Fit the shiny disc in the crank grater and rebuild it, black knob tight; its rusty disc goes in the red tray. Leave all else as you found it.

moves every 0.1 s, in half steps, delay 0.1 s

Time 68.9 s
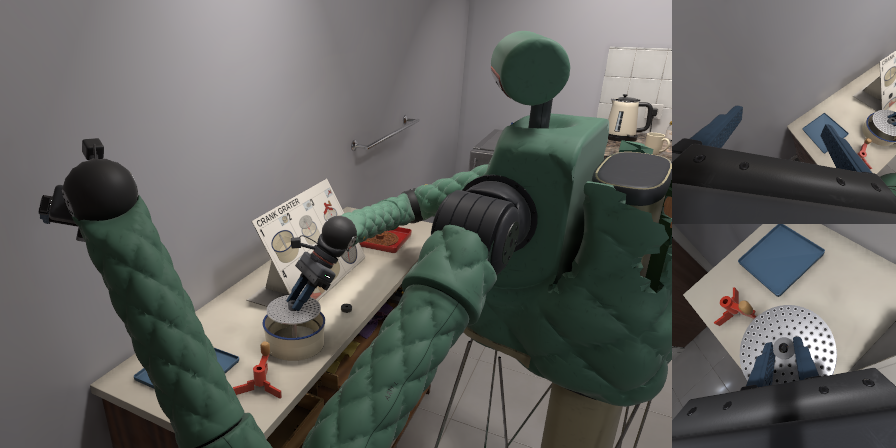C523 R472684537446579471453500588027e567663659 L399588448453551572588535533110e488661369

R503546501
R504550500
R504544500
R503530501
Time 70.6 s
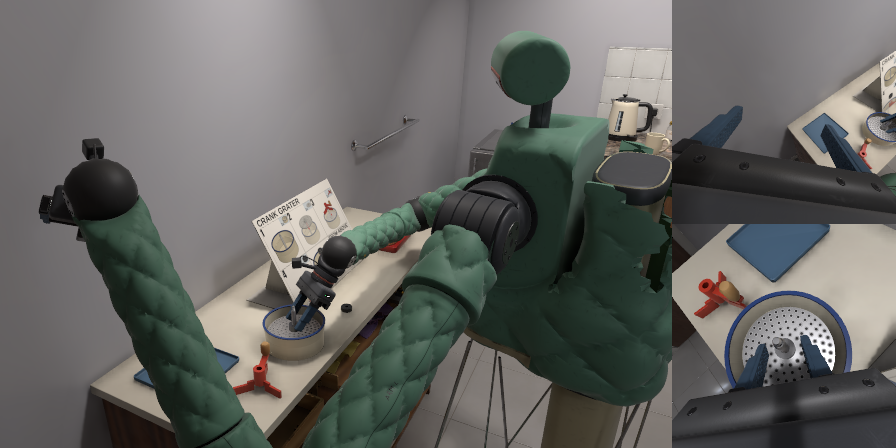C523 R472693537446579471453500588046e569666658 L399588448453551572588535533110e488661369

R492412475499490503500e448452495
R483428446499480503500
R473458422500472500500
R467490409500466500500
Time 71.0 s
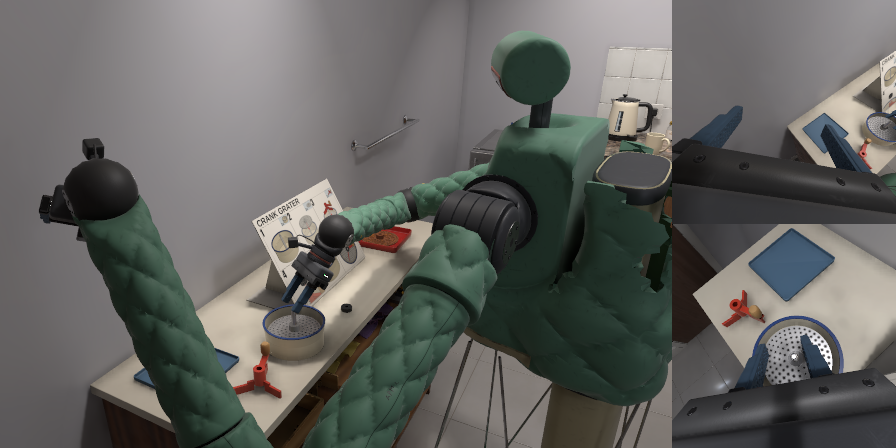C523 R469678529448578465444500583046e556658654 L399588448453551572588535533110e488661369

R466512407498464501500
R467520405498464501500
R470524407498464501500
R470524412499466503500e441494438
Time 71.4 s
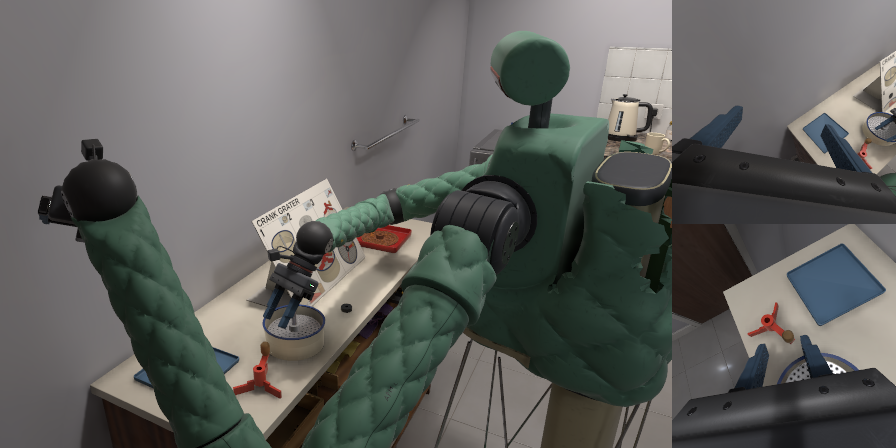C523 R462681509459578453425500566046e543657642 L399588448453551572588535533110e488661369

R475524425499470503503
R482520444498478501500
R491512466498486501500
R496504484
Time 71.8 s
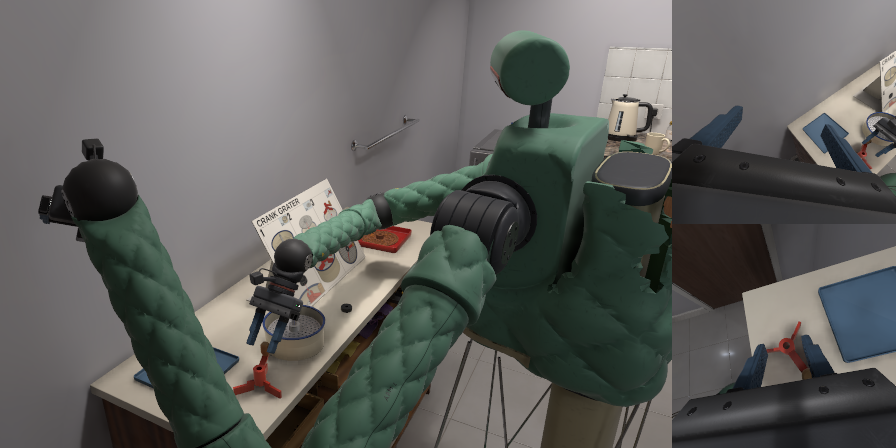C523 R456686494469578446413500550049e536657633 L399588448453551572588535533110e488661369

hold
R503498501500500500500
hold
hold
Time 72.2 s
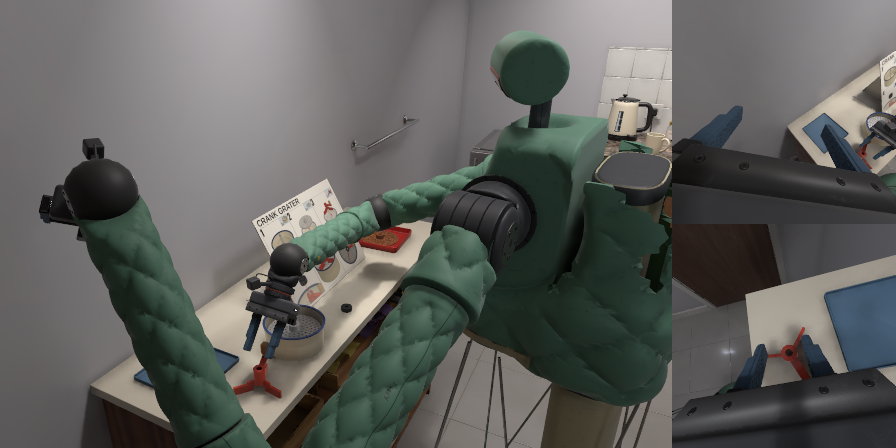C523 R456687493469578445412500548049e535657632 L399588448453551572588535533110e488661369

hold
hold
R503516501
R501534502
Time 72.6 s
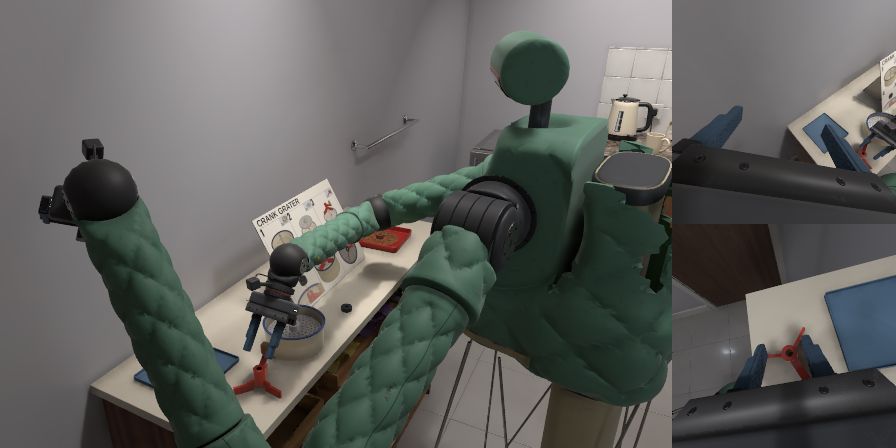C523 R456688493469578445412500548049e536657632 L399588448453551572588535533110e488661369

R501548502
R500548500
R502544499
R503532501
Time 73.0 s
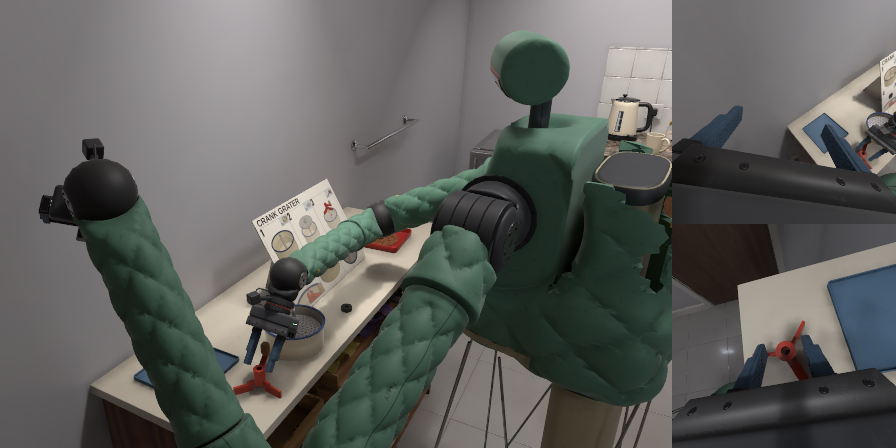C523 R455698493470578445412500548049e538662631 L399588448453551572588535533110e488661369

R504516500
hold
hold
R503496501500500500465
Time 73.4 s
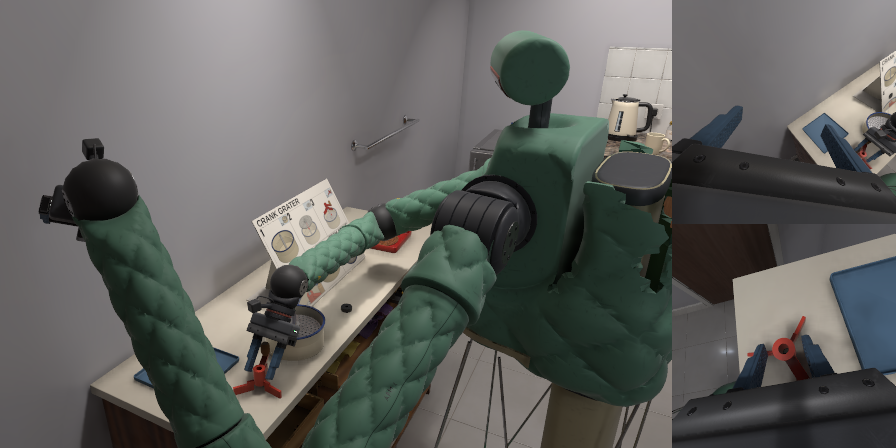C523 R456701493469578445412500548049e539664631 L399588448453551572588535533110e488661369

hold
hold
hold
hold
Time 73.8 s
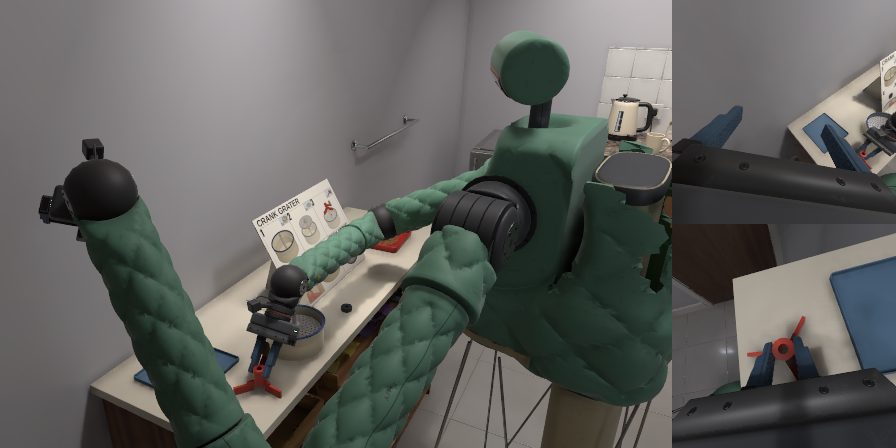C523 R456701493470578445412500548027e539664631 L399588448453551572588535533110e488661369

hold
R503472501
R503446501
R505422506
R509410518500502500500e483456515
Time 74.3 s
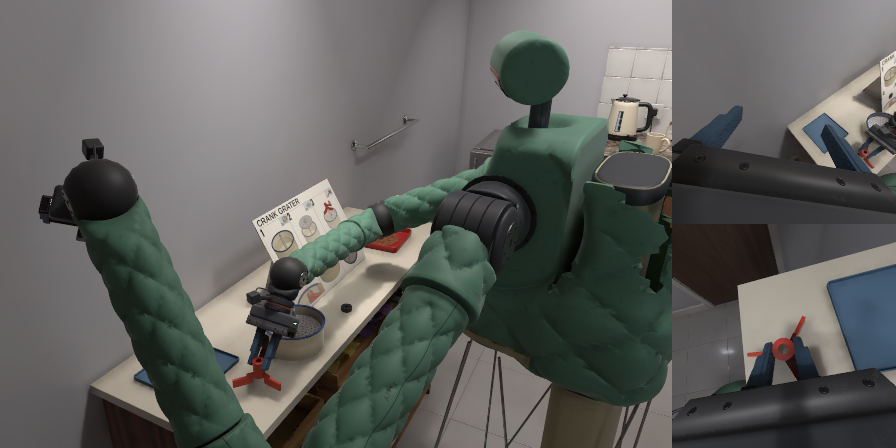C523 R456692493469578445412500548027e537660632 L399588448453551572588535533110e488661369

R518408538500506500500e495450534
R526416559500508500500e513458547
R531430574500510500500
R536444583500512500500
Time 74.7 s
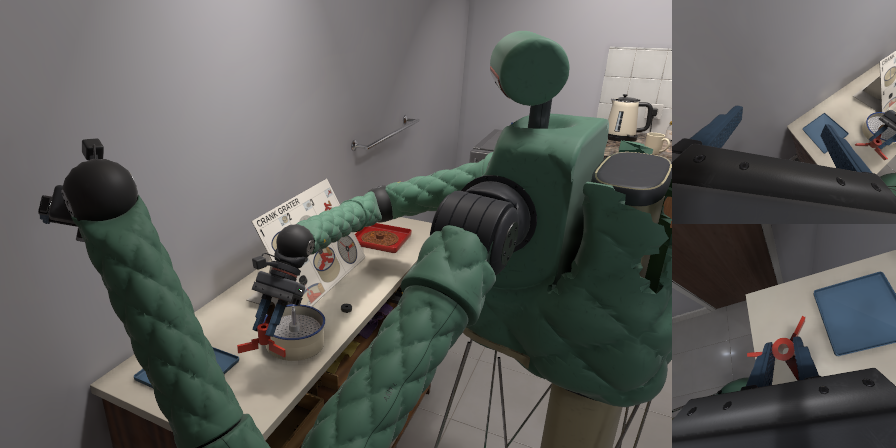C523 R460675505466578447415500553027e540651643 L399588448453551572588535533110e488661369

R538460591500514500500
R540476594500514500500
R538488595500514500500
R536498587500512500500
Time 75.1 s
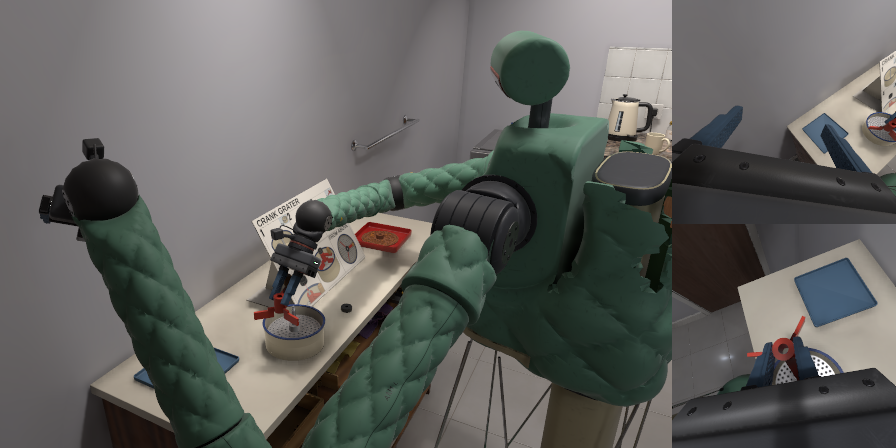C523 R468669524461578450421500562027e554648657 L399588448453551572588535533110e488661369

R530502570500510500500e554494544
R522500547500506500500
R512500528
R506500512
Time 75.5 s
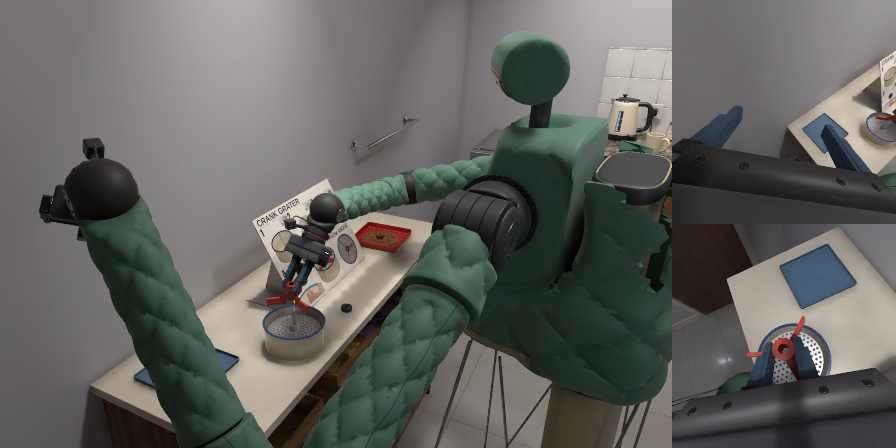C523 R472670536458577452424500566027e564647665 L399588448453551572588535533110e488661369

hold
R503496501500502500500
hold
R504496500500500500500
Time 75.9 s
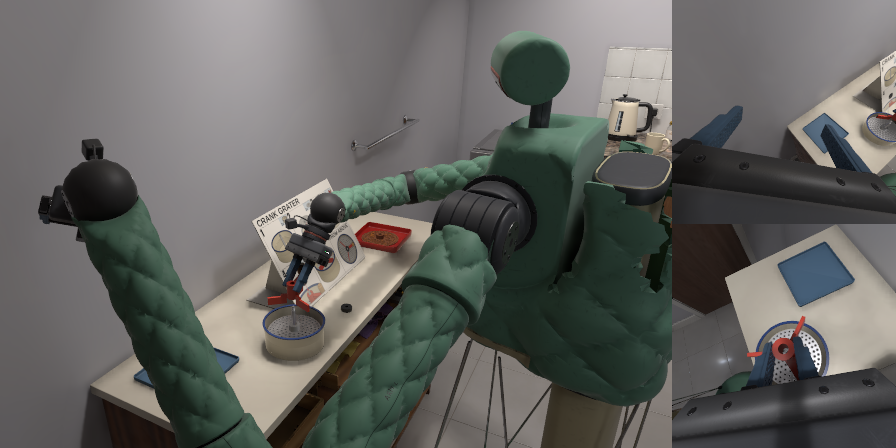C523 R472670536458578453425500566027e564648665 L399588448453551572588535533110e488661369

R504498500
R503508501
R503518501
R504522500
R504522500
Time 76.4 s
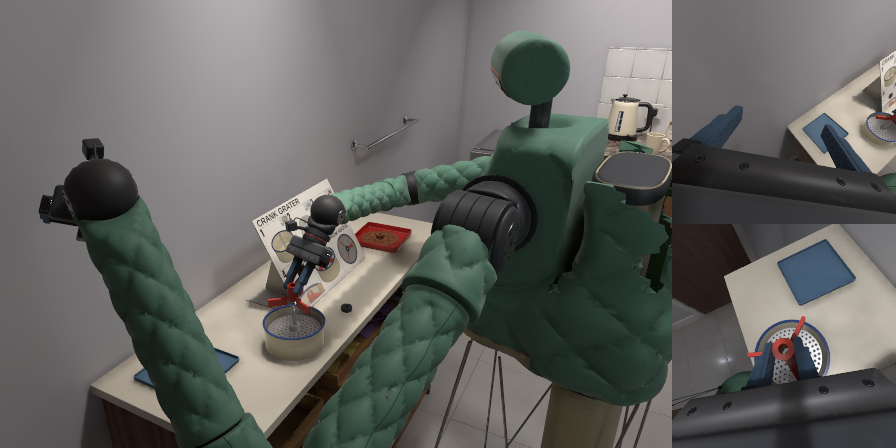C523 R472672536458578453425500566027e565650665 L399588448453551572588535533110e488661369

R504522498
R504524498
R504524500
R503524501
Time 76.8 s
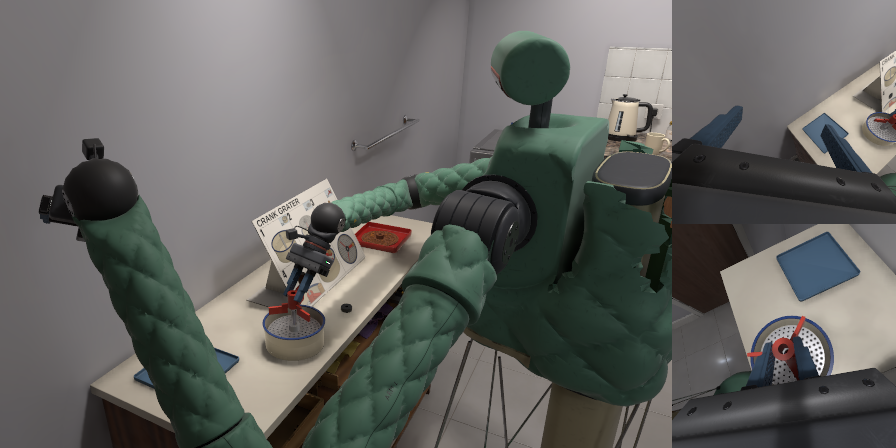C523 R472678536459578453425500566027e567653664 L399588448453551572588535533110e488661369

R503534501
R503542501
R503538501
R503526501
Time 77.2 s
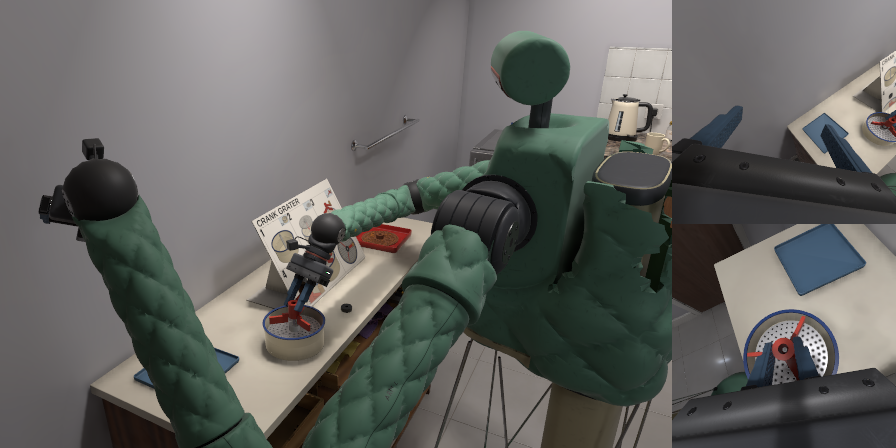C523 R472686536458578453425500566027e569657663 L399588448453551572588535533110e488661369

R504516500
R503508501
R503500501e493494499
hold
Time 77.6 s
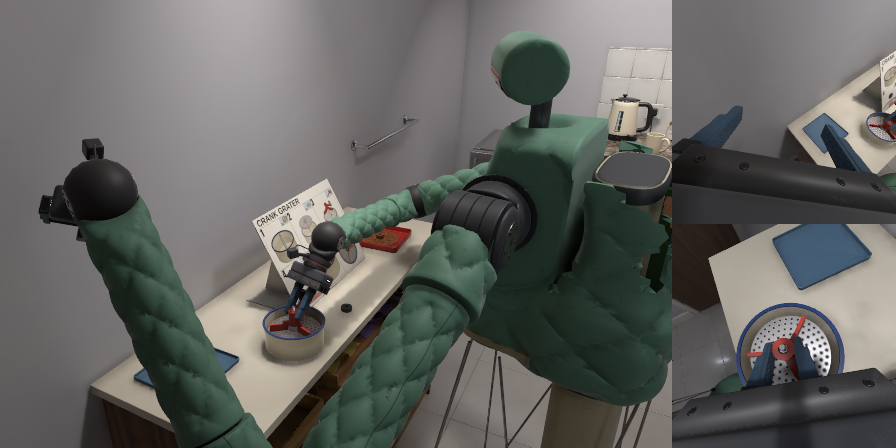C523 R472690536458578453425500566027e570658663 L399588448453551572588535533110e488661369

hold
hold
R503498501500500500519
hold
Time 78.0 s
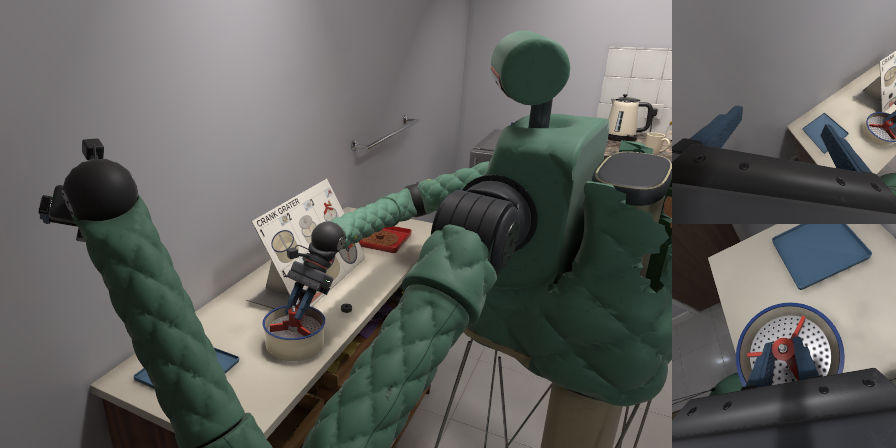C523 R472690536459578453425500566033e569658663 L399588448453551572588535533110e488661369

hold
hold
R503492501
R503470501
R505446502
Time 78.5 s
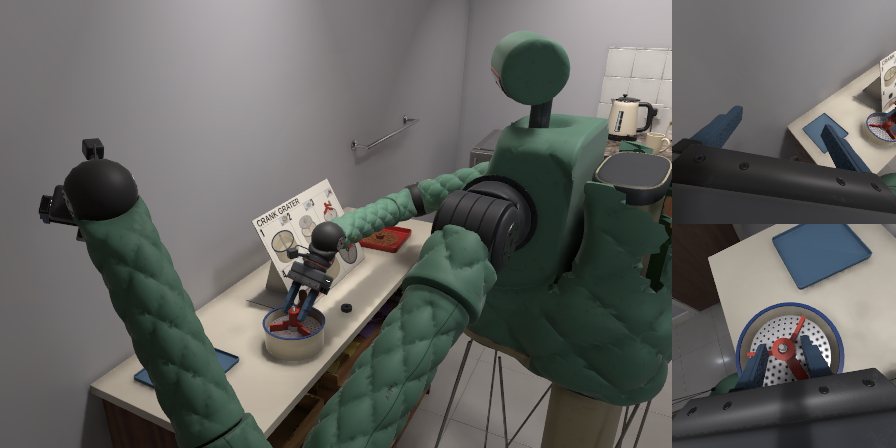C523 R472689536459578453425500566046e569657664 L399588448453551572588535533110e488661369

R519428515507496496500
R534428532516492492500
R553450549522488486500
R565480561527484482500
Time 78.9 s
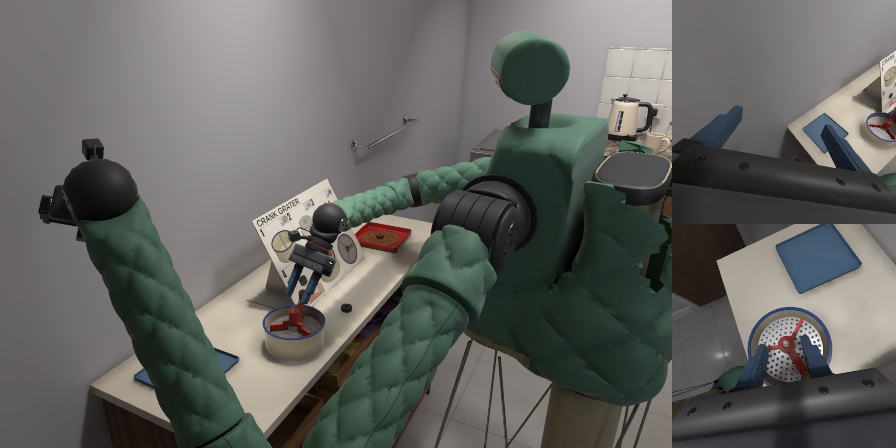C523 R477675541463583457422498563046e567644669 L399588448453551572588535533110e488661369

R571498567530482480500e508430532
R570506570530482480500e510434528
R567514569530482480500
R568526571532482479503
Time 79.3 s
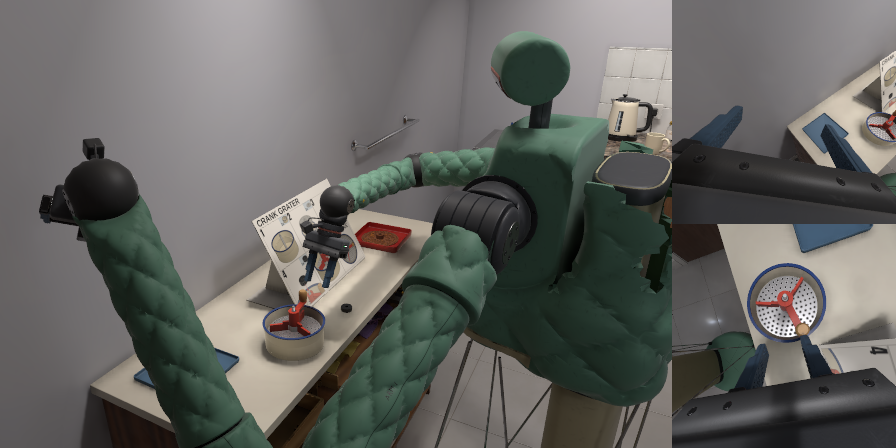C523 R490675555479594472415497552046e571631676 L399588448453551572588535533110e488661369

R566546572530484480500
R564566571528484481500
R551580559524486485500
R536584544519490488500
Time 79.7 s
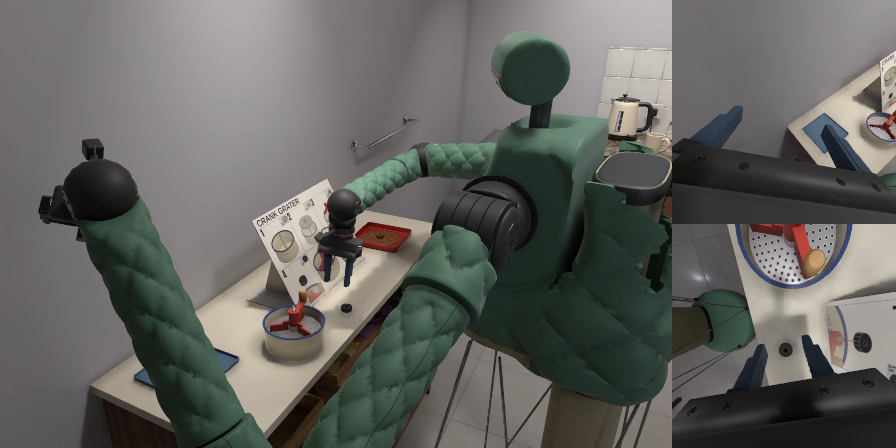C523 R503687569494599491409498541049e577629679 L399588448453551572588535533110e488661369

R524570533513494491500e500514496
R515550521511496494500
R510526511
R506510503502498499500
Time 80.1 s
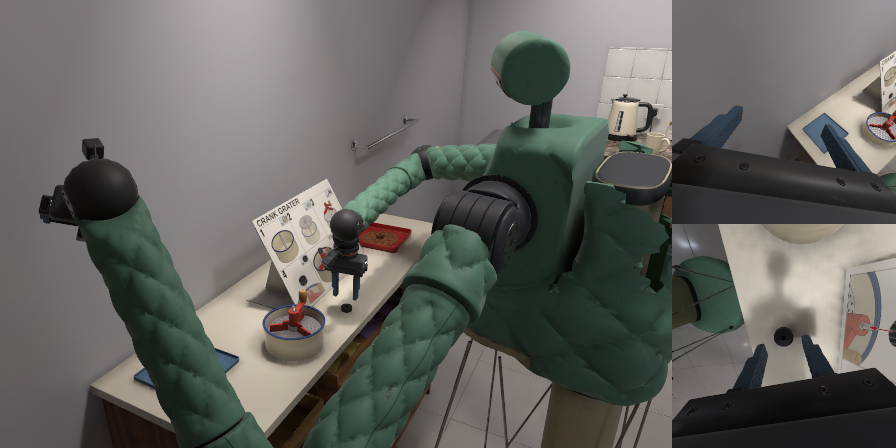C523 R507700575500600500407500537049e578631679 L399588448453551572588535533110e488661369

hold
hold
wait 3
R502498499
hold
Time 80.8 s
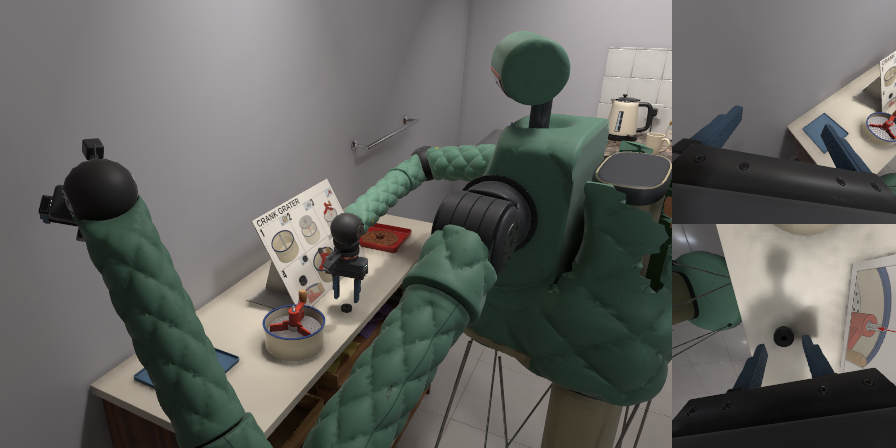C523 R507701575500600500407500537049e578632679 L399588448453551572588535533110e488661369

hold
hold
R503518501
R505538502
R505544502
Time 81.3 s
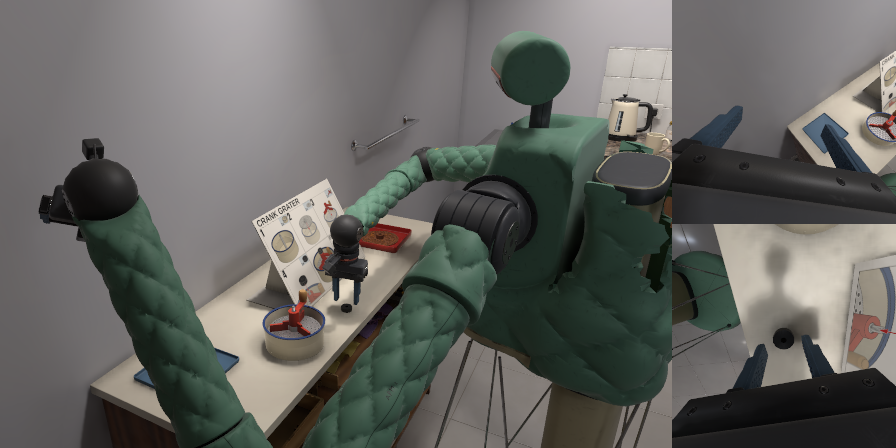C523 R507705575500600500407500537049e578634679 L399588448453551572588535533110e488661369

R501534502
R500520500
hold
R504498500
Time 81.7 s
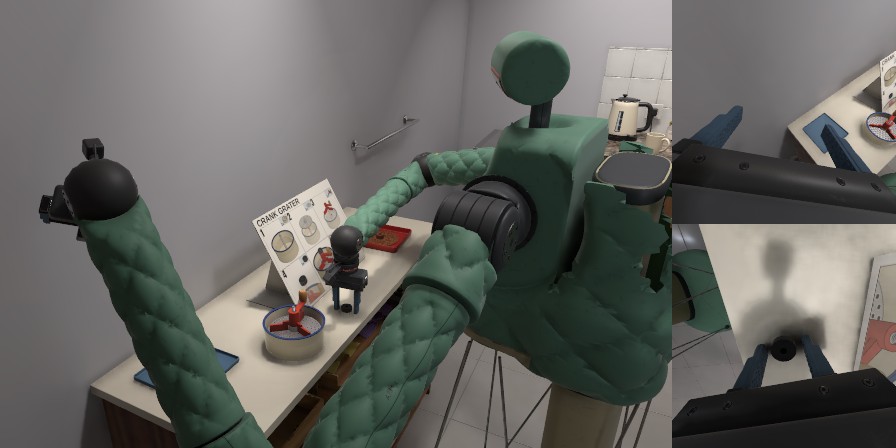C523 R507710576500600500407500537049e578637678 L399588448453551572588535533110e488661369

R504496500500502500471
hold
hold
hold
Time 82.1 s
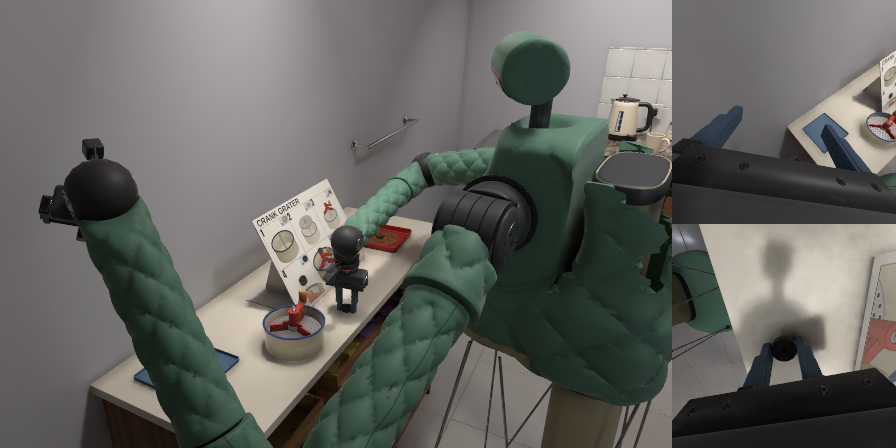C523 R507710575500600500407500538030e579637678 L399588448453551572588535533110e488661369

hold
hold
R502474499
R499448494500498500500
R488428472500494500500
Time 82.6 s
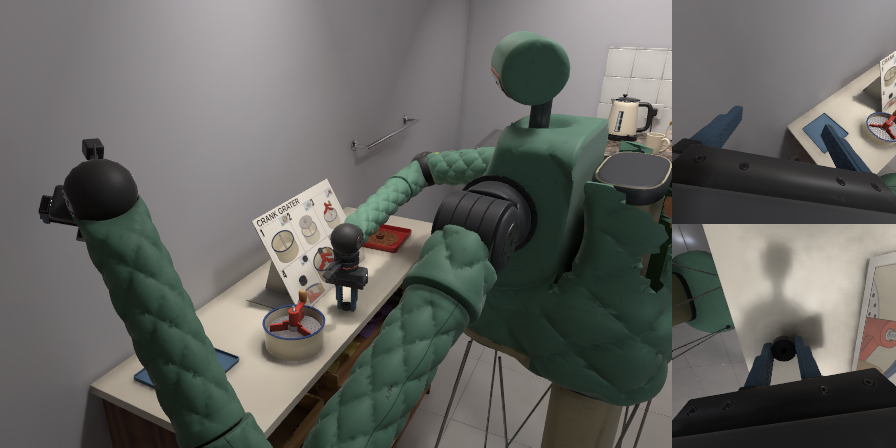C523 R507705575500600500407500537030e578634678 L399588448453551572588535533110e488661369

R475424452500492500500
R467422436500490500500e419468465
R463424429500488500500e414466459
R461424424500488500500e410468452
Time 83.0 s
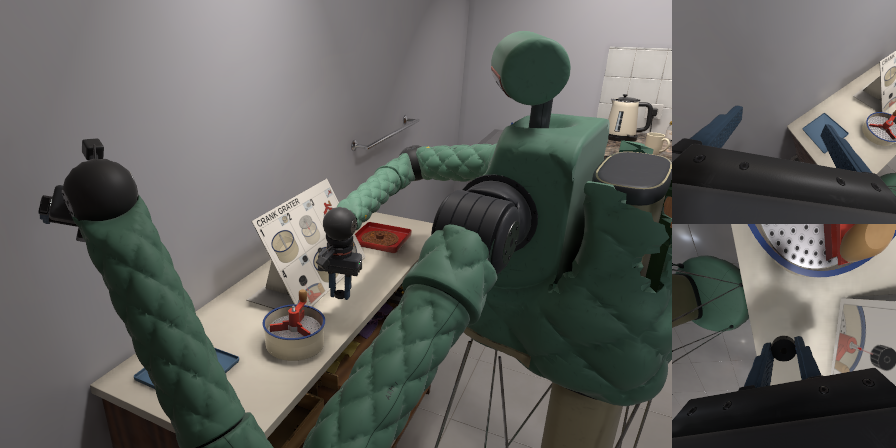C523 R501690563500600500405500530030e563627672 L399588448453551572588535533110e488661369

R456428424500488500500e409466446
R448438426498486501500e412472439
R436446429499486503500
R426468439500486500500
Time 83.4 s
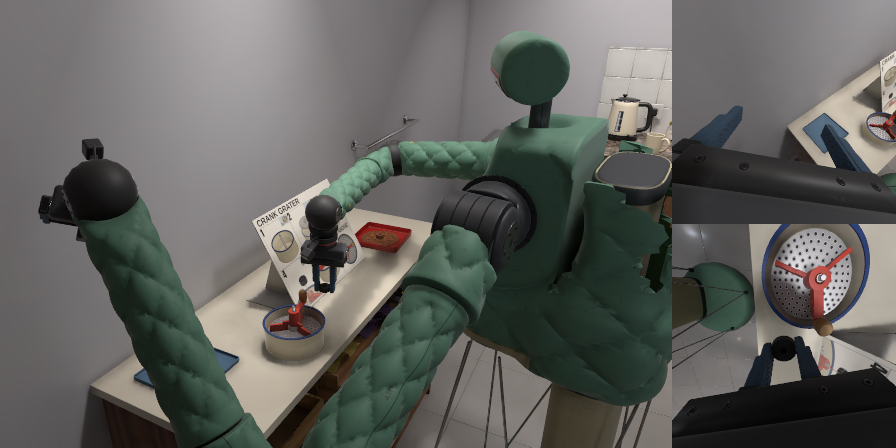C523 R489677547500600500402500521030e545621660 L399588448453551572588535533110e488661369

R422486450500486500500
R432498463499488503500
R451502476499492503500
R476502488
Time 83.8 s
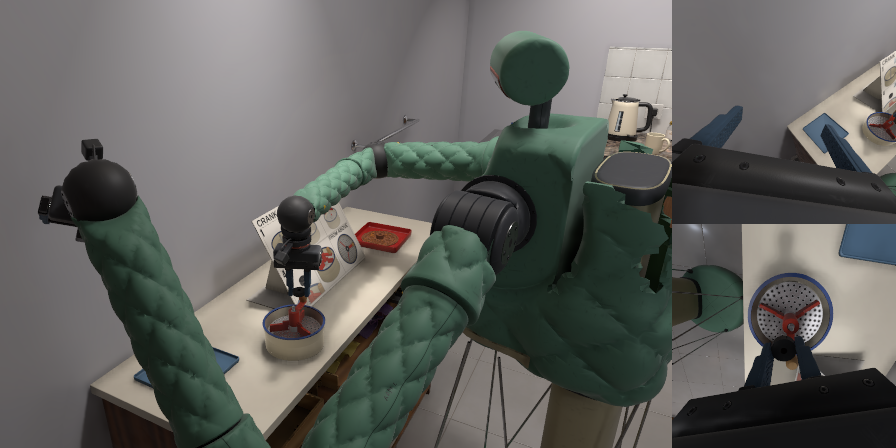C523 R475676538500600500401500513030e535619650 L399588448453551572588535533110e488661369

hold
R502498499
hold
hold
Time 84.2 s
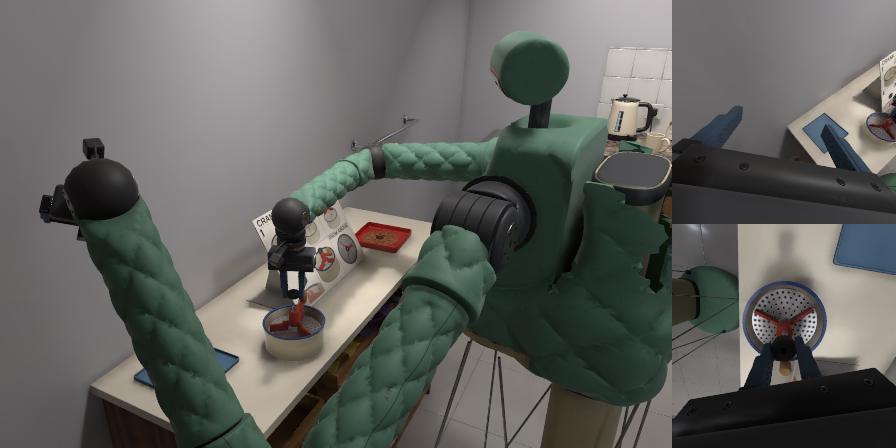C523 R473676537500600500401500512030e533620648 L399588448453551572588535533110e488661369

hold
R503514501500498500500
R503526501
R503524501500506500500
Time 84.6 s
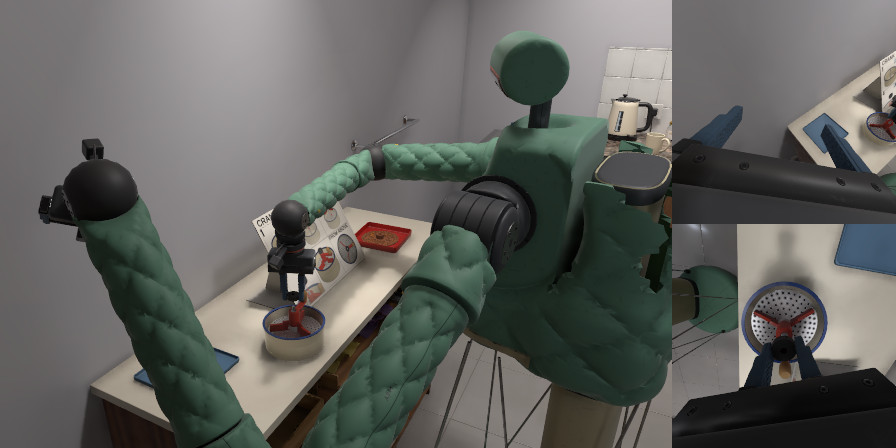C523 R473679537500600500401500511030e534621648 L399588448453551572588535533110e488661369

R503514501500514500500
R503510501501522502500
R503508501501530502500
R503506501500534500500
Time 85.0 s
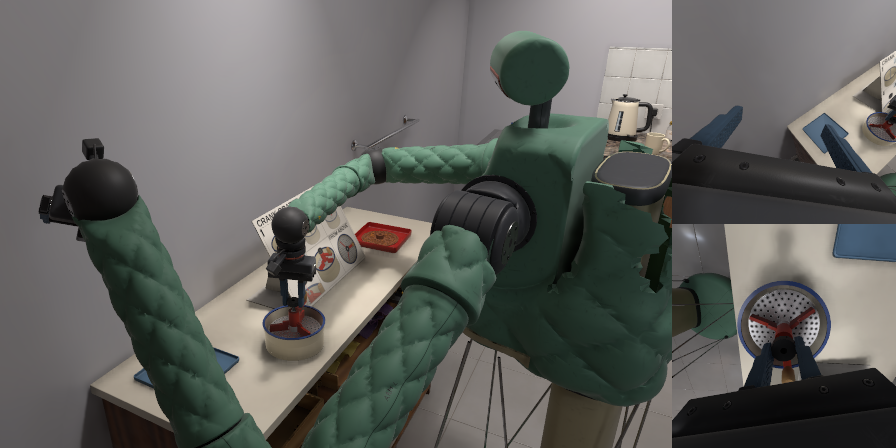C523 R473682537500600500404500527030e534624648 L399588448453551572588535533110e488661369

R503504501500532500500
R503504501500530500500
R503504501500524500500
R503502501500518500500
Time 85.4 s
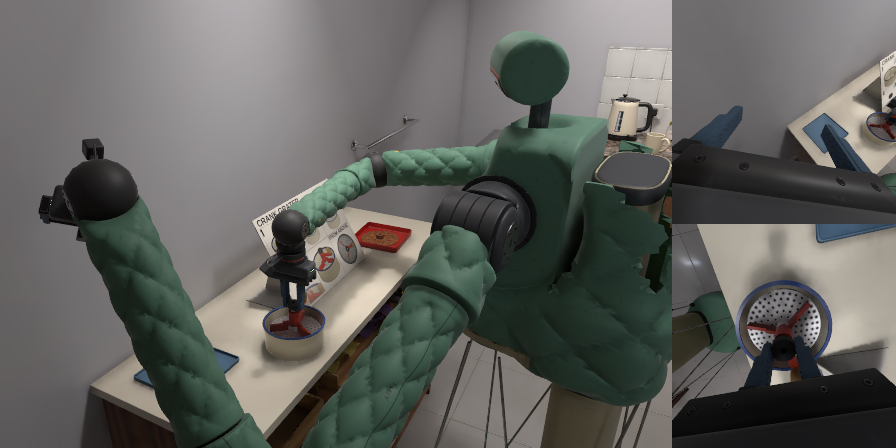C523 R473684537500600500412500547030e535627648 L399588448453551572588535533110e488661369

R503500501500512500500
hold
R503500501500504500500
hold
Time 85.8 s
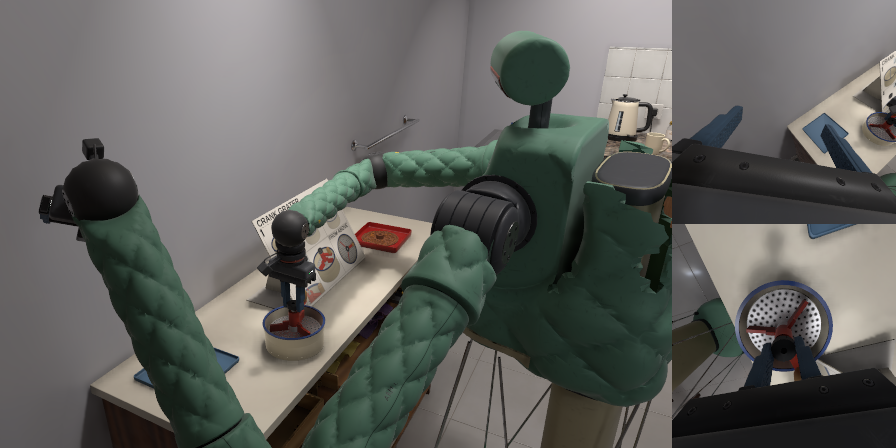C523 R473684537500600500415500552030e535627648 L399588448453551572588535533110e488661369

hold
R503500501501544502500
R503500501501588502500
R503500501500610500500
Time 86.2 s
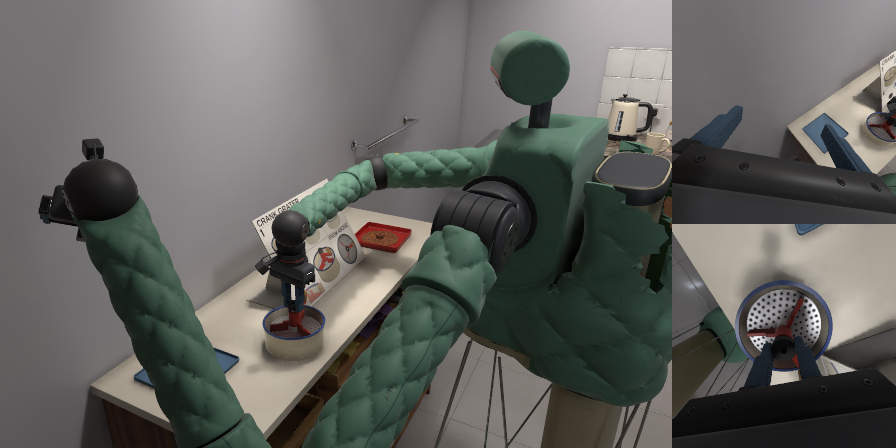C523 R473684537500600500434500575030e535630647 L399588448453551572588535533110e488661369

R501500502500612500500
R501500502501612502500
R501500502501610502500
R501500502500610500500
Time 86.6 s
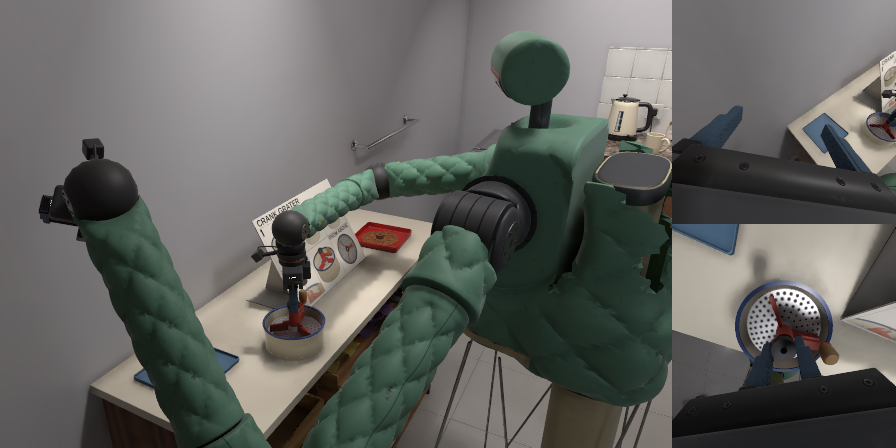C523 R473684537500600500509500600030e537638646 L399588448453551572588535533110e488661369

R501500502500612500500
R501500502501612502500
R502500504500612500500
R502500504500612500500
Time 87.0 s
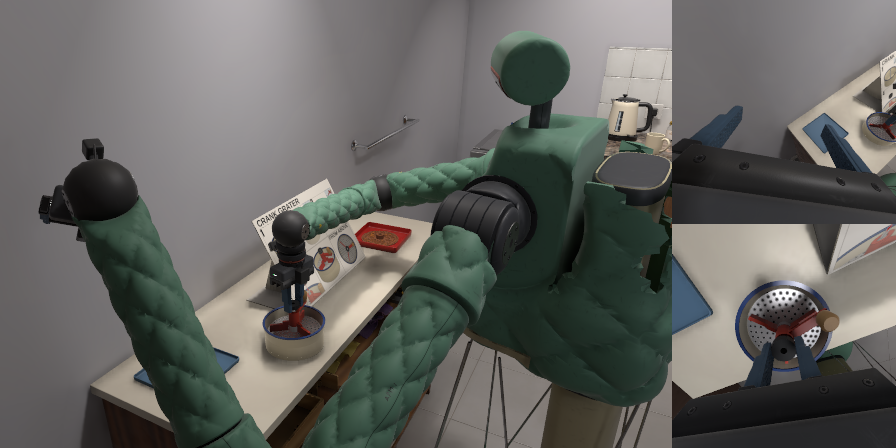C523 R473684537500600500578500562030e539647644 L399588448453551572588535533110e488661369

R502500504502612499500
R502500504500612500500
R502500504500604500510
R502500504502564499504
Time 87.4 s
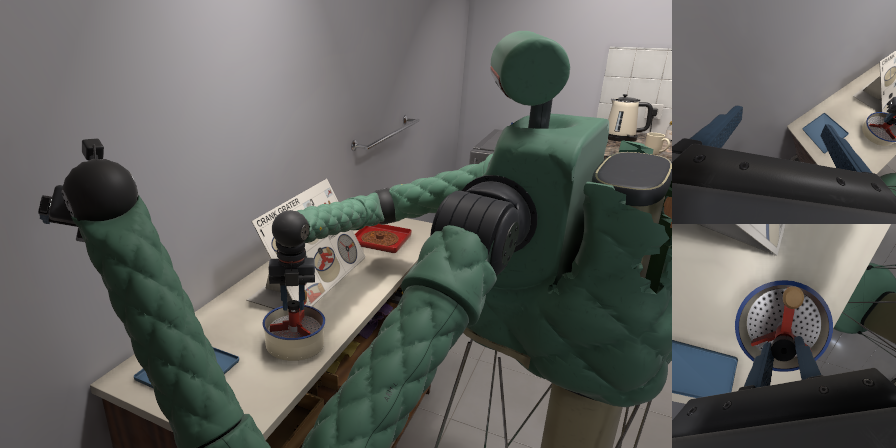C523 R473684537500600500599500489030e542657640 L399588448453551572588535533110e488661369

R502500504502518499509
R504500503500458500500
R503496501500412500500
R504496498500392500500
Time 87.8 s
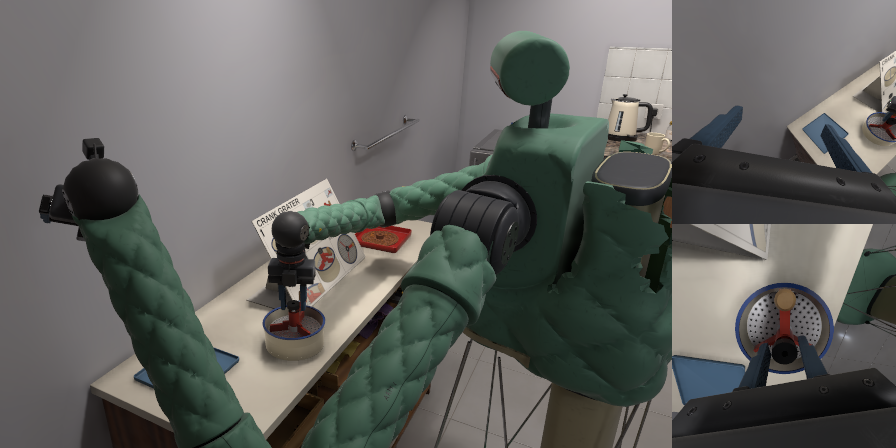C523 R473685538500600500600500510039e541654641 L399588449453551572588535533110e488661369

R504496498500388500500
R504496500500388500500
R503496501500384500500
R503496501500386500500
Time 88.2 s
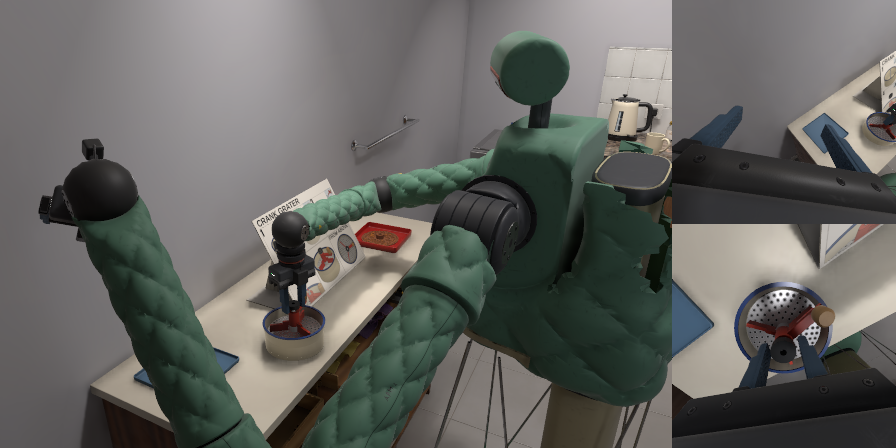C523 R473685537500600501560499580039e538643644 L399588448453551572588535533110e488661369

R501496502500386500500
R503496501497390499500
R503498501497388499500
R503496501500384500500
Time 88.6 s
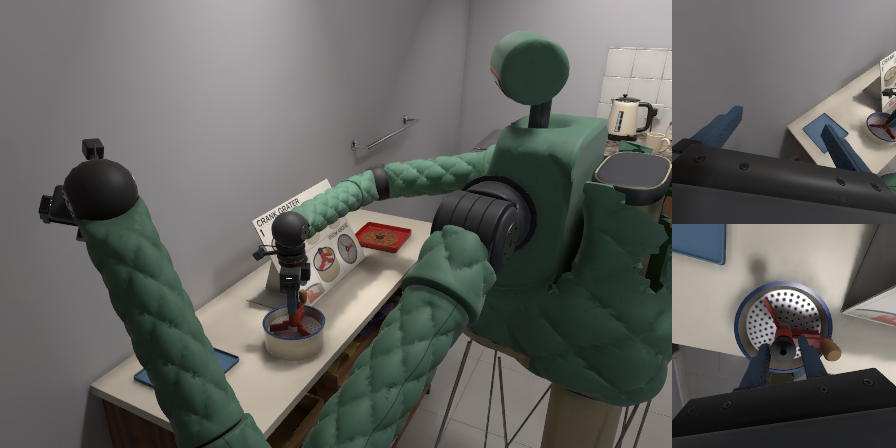C523 R473684537500600500482500598039e536634647 L399588448453551572588535533110e488661369

R503498501500386500500
R502496499500386500500
R504498500500386500500
R503496501500386500500
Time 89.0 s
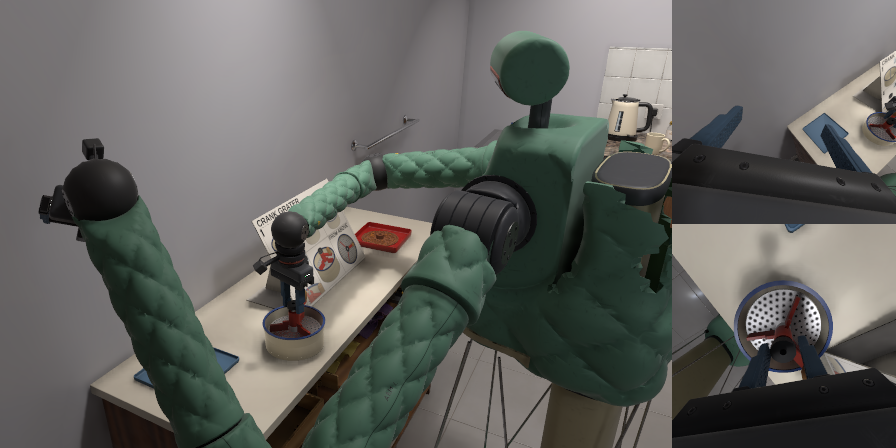C523 R473685537500600501415500553039e534626648 L399588448453551572588535533110e488661369

R503496501500386500500
R502496499498386501500
R504498500499388498500
R503496501500388500500
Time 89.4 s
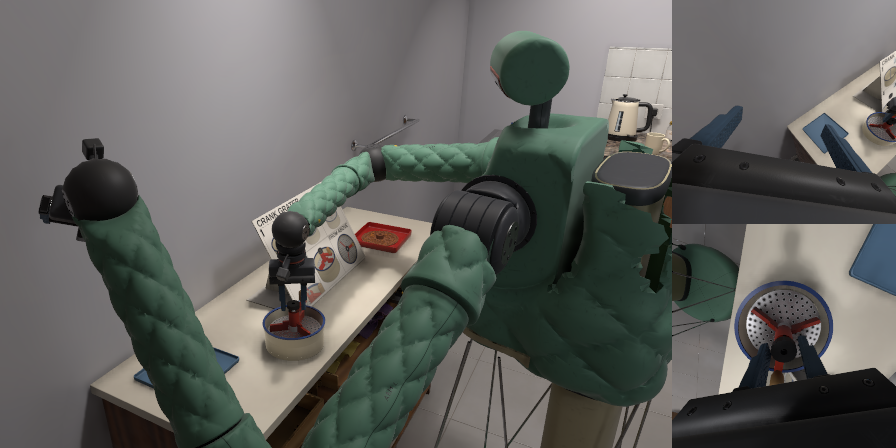C523 R473685537500600500404500473039e533620648 L399588448453551572588535533110e488661369

R502496499500386500500
R503498501500388500500
R503496501500388500500
R503496501500388500500
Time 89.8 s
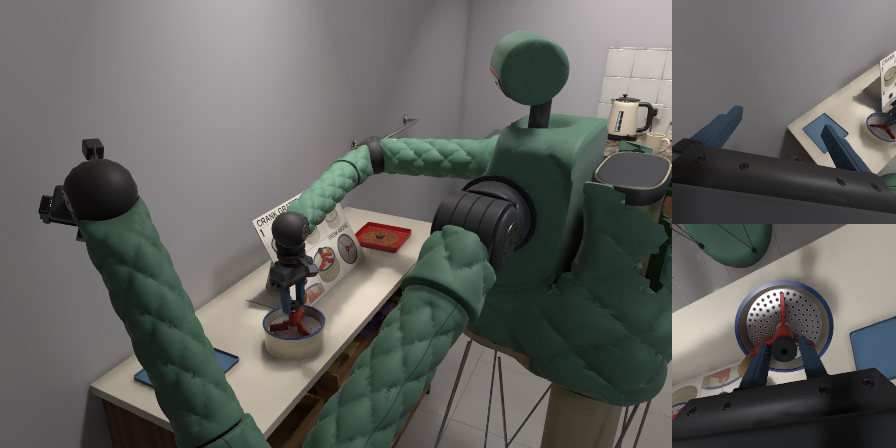C523 R473685537500600500455500411039e532614648 L399588448453551572588535533110e488661369

R503496501500386500500
R503496501500386500500
R504498500500386500500
R504498498500386500500
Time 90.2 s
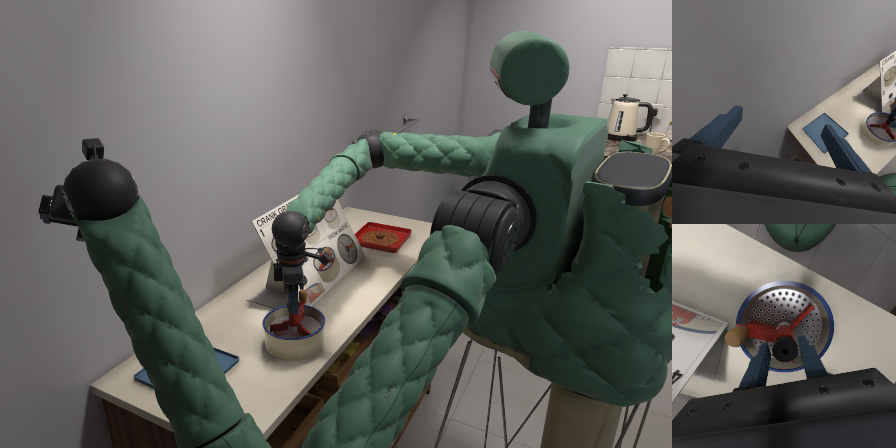C523 R473685537500600500536500407039e531609648 L399588448453551572588535533110e488661369

R502496499500394500488
R503496501500432500500
R503498501500480500485
R504498503500540500500
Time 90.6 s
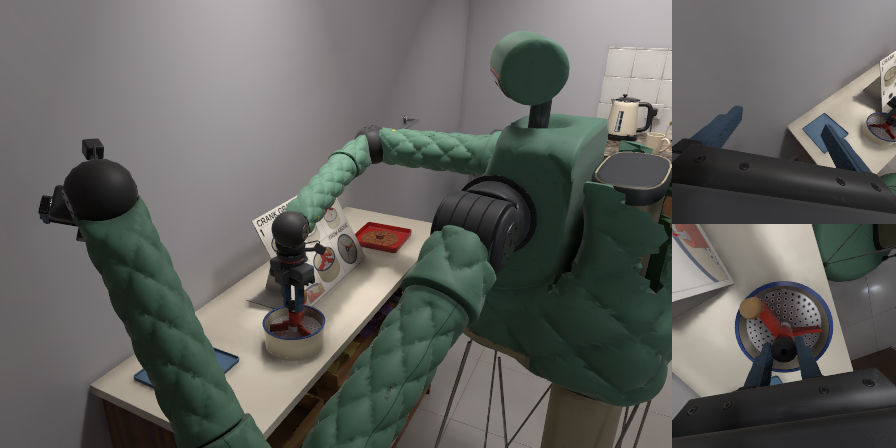C523 R473684537500600500576500435030e531607648 L399588448453551572588535533110e488661369

R504498503500588500500
R504498503500612500500
R504498503500616500500
R503498501500614500500
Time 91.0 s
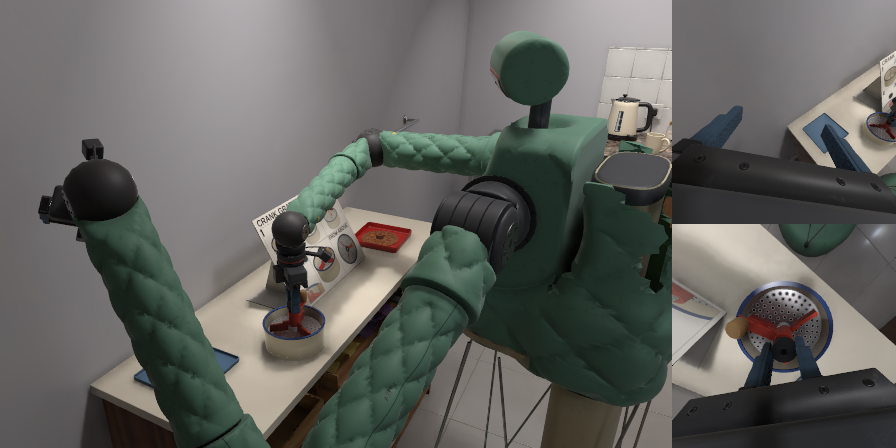C523 R473684537500600500515500401030e531610648 L399588448453551572588535533110e488661369

R503498501500614500500
R503498501500616500500
R504498503500614500500
R504498503500614500500
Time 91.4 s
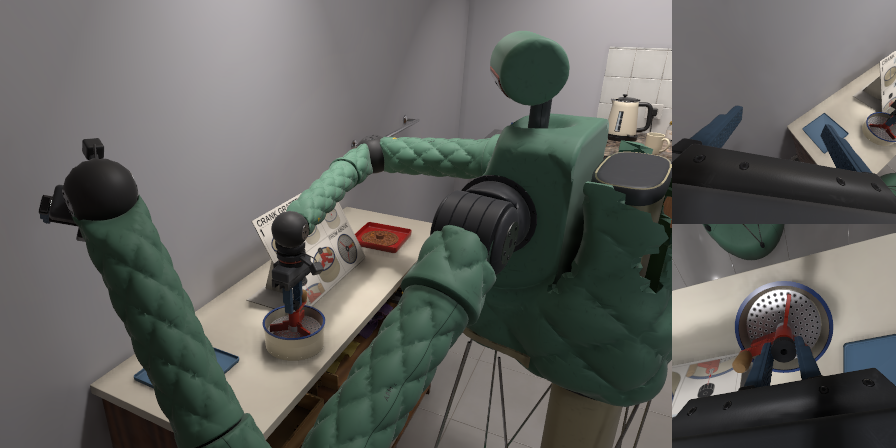C523 R473684537500600500437500423030e532615648 L399588448453551572588535533110e488661369

R504498503500614500500
R504498503500614500500
R504498503500614500500
R504498503500616500500
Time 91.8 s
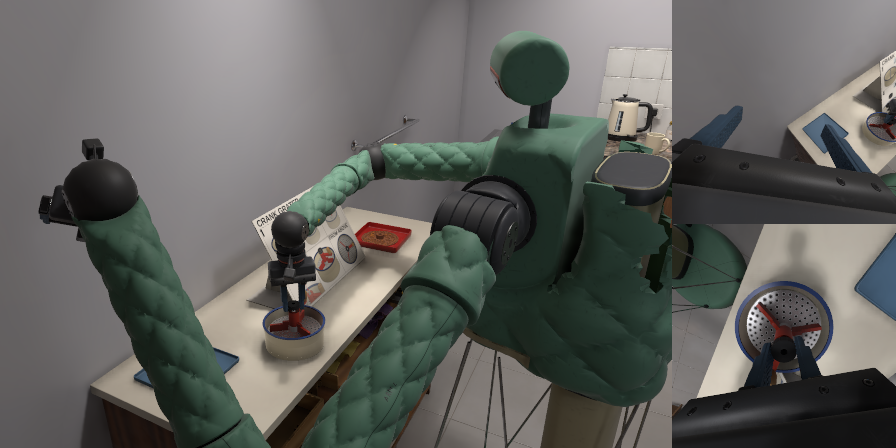C523 R473685537500600500400500495030e533621648 L399588448453551572588535533110e488661369

R504498503500614500500
R504498503500614500500
R504498503500614500500
R504498503500614500500e505548488
